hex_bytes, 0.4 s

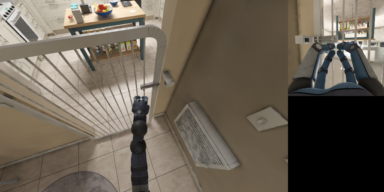R -19 578 333, 1 50 87, -70 -61 36, 12, tips 0 -14 146, 14 0 147, 0 14 146, -14 0 147. Base. Head 0 58. Camera 994, 0 85 53, 100 0 0

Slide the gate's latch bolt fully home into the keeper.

88A86AB0D800800800EA5800800800800800800800800800800800800800800800800800
